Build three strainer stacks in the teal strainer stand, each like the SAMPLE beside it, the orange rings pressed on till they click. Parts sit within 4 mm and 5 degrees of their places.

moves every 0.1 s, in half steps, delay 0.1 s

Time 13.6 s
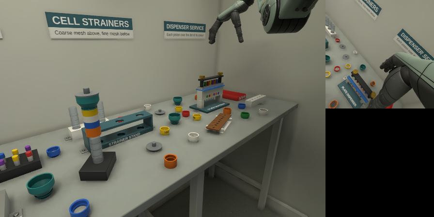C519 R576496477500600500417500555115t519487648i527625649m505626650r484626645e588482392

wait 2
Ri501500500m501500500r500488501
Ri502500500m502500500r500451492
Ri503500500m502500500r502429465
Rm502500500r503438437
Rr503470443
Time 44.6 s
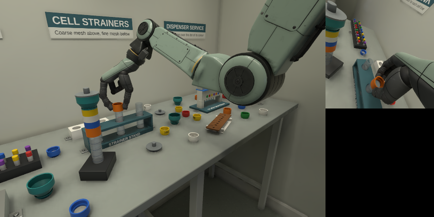C519 R459549401499600500400499506027t519532648i530579649m510578648r486551567e543518342

R500504500
hold
hold
R500502500t505541483i498479493m497481492
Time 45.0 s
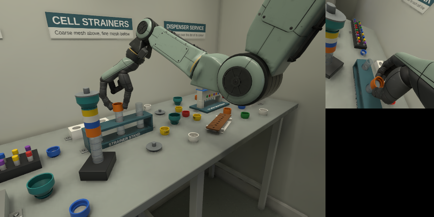C519 R459548401500600500400500507027t520532648i530579649m510578649r486551567e543518342

Rt501515496i500493498m499493498
R500500500t500499500i500501500m501500500
Rm501501500
R500500500i499501500m501501500
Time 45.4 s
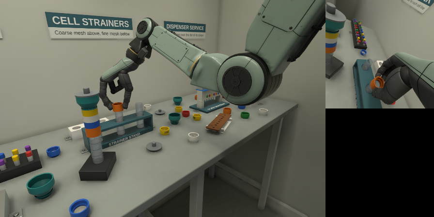C519 R459548401500600500400500506030t519530649i530580649m510579649r486551567e543518342

R500498500t500501500m500501500
R500494500t500499500i500503500m500503500
R500488500t500494499i500508500m500507500r500499504
R500478500t500490499i501513500m499512500r500498507
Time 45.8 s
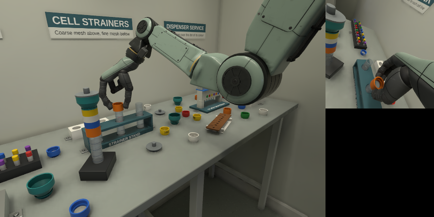C519 R459547401500600500400500506034t519529649i530582649m510581649r486551567e542517342

R504468501t500490500i501513501m499512501r500498509
R526458503500504500500t500494500i501507500m499507500r500498507
R550456504500510500500t500498500i500502500m499502500r500499505
R573462507500516500500i500498500r500500503
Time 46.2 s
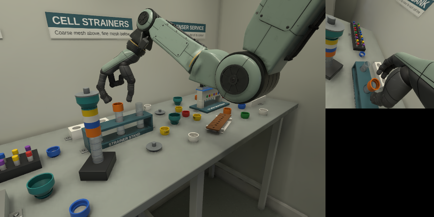C519 R463540401500600500400500509056t519519648i531595650m509593649r486548577e544518342

R590470512498520499500t500501500i500498500r500500502
R597480516498522499500
R598488518498524499500
R598494521498526499500
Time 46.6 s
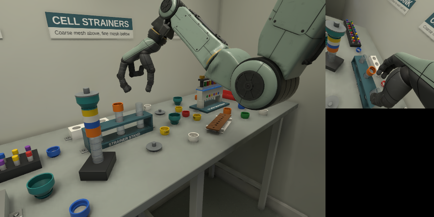C519 R483533404499600500403499524054t519519648i531593650m508593649r486548579e553521338

R599500522500528497500
R598506524500530497500
R596510527500530497500
R595512532501530498500
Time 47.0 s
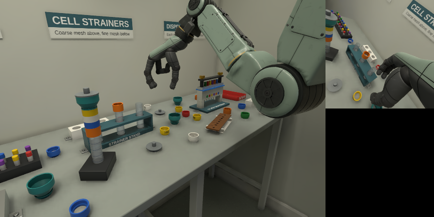C519 R502533409499600500409499542054t519520648i531593650m508593649r486548579e559523334

R594516533500532500500
R592520535498534499500
R594522536500534497500
R591524539501532498500
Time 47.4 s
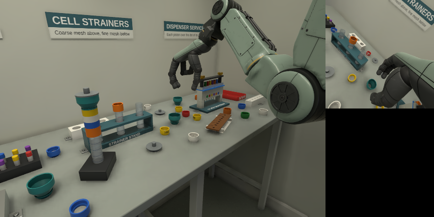C519 R525537417499600500424499565054t519520648i531593650m508593649r486548579e566525329

R589526542501532498500
R585530544500534497500
R584532546500534497500
R583534550501532498500
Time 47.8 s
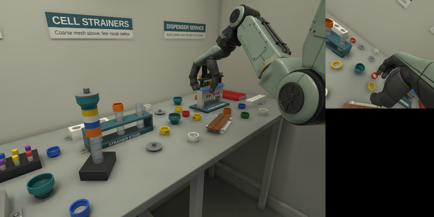C519 R542542425499600500440500580054t519520648i531593650m508593649r486548579e568525328

R580536553501530498500
R578538554501528498500
R572540557501528498500
R567544560501526498500
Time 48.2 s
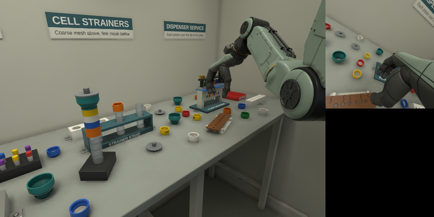C519 R560549437499600500460500592054t519520648i531593650m508593649r486548579e571524332

R563548562501524498500
R554554561502522497500
R543558555502518497500
R527554537501512498500
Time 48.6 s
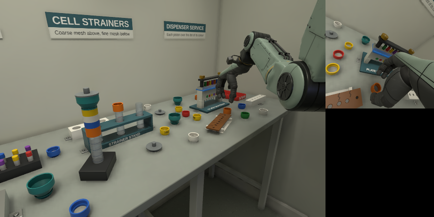C519 R574562452499600499479500598054t519520648i531593650m508593649r486548579e574521341

R511542519501508498500
R503524505
hold
R500500500
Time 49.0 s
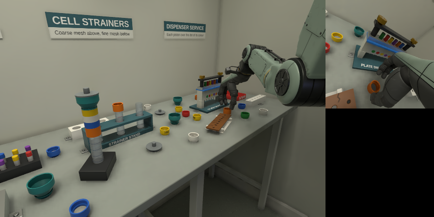C519 R577569456500600499484501599054t519520648i531593650m508593649r486548579e574521342

hold
R500502500t500501500i500499500m500499500
R501514498t500504500i500495500m500496500
R501526498t500508500i500492500m500492500
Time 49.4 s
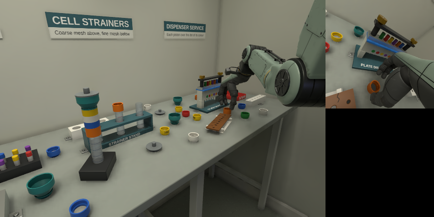C519 R577570456500600500484500599052t519521648i531592650m508592649r486548579e574521342

R501528498t500511500i500489500m500490500
R500524497t500510500i500489500m500489500
R500516497t500498500i500501500m500501500
R500504500t500502500i500499500m500499500r500500499
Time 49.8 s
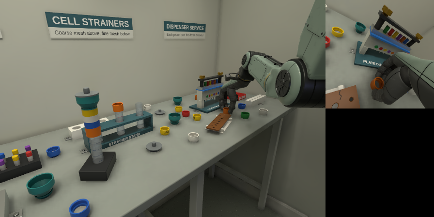C519 R577575455500600500484500599032t519530648i531581650m508581649r486548579e574521341

Rt501508498i499497499m500498499r500500497
R500500500t501516497i499491498m500491498r500500496
Rt500498500i500501500m500500501r500500501
Rt500502500i500499500m500499500
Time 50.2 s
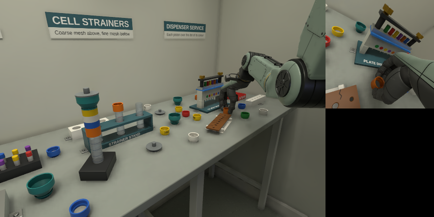C519 R577575455500600500484500599029t520532648i530581649m508581649r486548576e574521341

R500496500t501511498i500495499m500496499r500501500
R498478499t503529491i499485496m499487495r500501497
R495456493t505545480i497477492m499478490
R485434480500502500500t506548476i496474490m499475488r500500497
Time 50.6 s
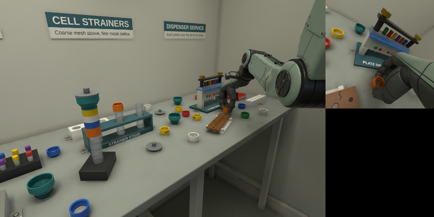C519 R577572455500600500484500599028t520534648i531581650m508581649r486549576e574521341

R470420466t506548476i496472490m499474488r500500497
R453422456r500500497
R440434447r500501497
R427448447r500501497
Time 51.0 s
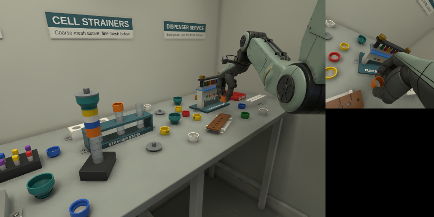C519 R567554445500600501485499599026t520535648i531580650m508581649r486549572e571524334

R418460448
R410468452499498502500r500501497
R407474457499496502500
R404480460499496502500
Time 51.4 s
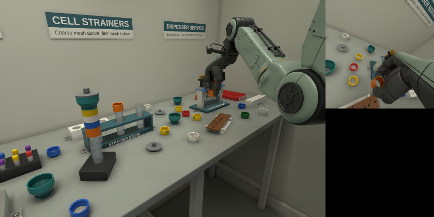C519 R551547436500600501485499599026t520535648i531580650m508580649r486551569e568525329

R402484463499494502500r500501498
R401486468499492502500
R400488469499492502500
R400490472499490502500
